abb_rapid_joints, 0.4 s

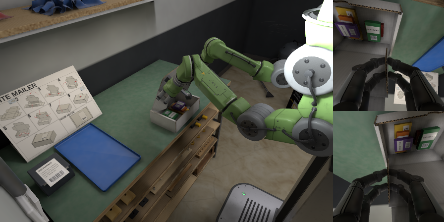R joints -15 -24 80 57 18 -94 -40, 598 -103 174, 57 -3 -82, 11 99 4, 0, tips 18 -7 143, 18 6 142, -18 7 143, -18 -6 143. L joints -14 -22 74 62 20 -97 -42, 600 110 172, 57 2 -82, -10 99 -4, 0, tips 18 2 144, 18 -11 145, -18 -8 145, -18 4 145. Torso joints 752. Base. Camera 115 728 727, 47 -62 -62, -81 -58 -4
T_ROB_R: MoveAbsJ [-15.4,-24.2,79.9,56.6,17.8,-94.4,-40.4], vmax, fine, tool0;
T_ROB_R: g_MoveTo 0.0;
T_ROB_R: Set_thumb [18.3,-6.8,142.6];
T_ROB_R: Set_index [18.4,6.0,142.4];
T_ROB_R: Set_middle [-18.4,6.7,142.6];
T_ROB_R: Set_ring [-18.4,-6.2,142.6];
T_ROB_L: MoveAbsJ [-14.0,-21.8,74.1,61.9,20.0,-96.5,-41.7], vmax, fine, tool0;
T_ROB_L: g_MoveTo 0.0;
T_ROB_L: Set_thumb [18.3,1.7,144.2];
T_ROB_L: Set_index [18.4,-10.8,144.8];
T_ROB_L: Set_middle [-18.4,-8.4,145.5];
T_ROB_L: Set_ring [-18.4,4.0,144.7];
Set_torso [752.1];
Set_base [0.0,0.0,0.0];

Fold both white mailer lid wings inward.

T_ROB_R: MoveAbsJ [-18.1,-37.2,72.7,71.3,3.6,-72.7,-43.2], vmax, fine, tool0;
T_ROB_R: Set_thumb [18.4,8.3,134.3];
T_ROB_R: Set_index [18.4,-17.6,128.1];
T_ROB_R: Set_middle [-18.4,-15.7,129.3];
T_ROB_R: Set_ring [-18.4,17.4,128.1];
T_ROB_L: MoveAbsJ [-16.7,-33.7,67.1,75.7,6.4,-75.4,-44.9], vmax, fine, tool0;
T_ROB_L: Set_thumb [18.3,-18.2,131.4];
T_ROB_L: Set_index [18.4,19.2,127.1];
T_ROB_L: Set_middle [-18.4,24.3,124.5];
T_ROB_L: Set_ring [-18.4,-26.2,123.8];
Set_base [-0.1,0.0,0.0];
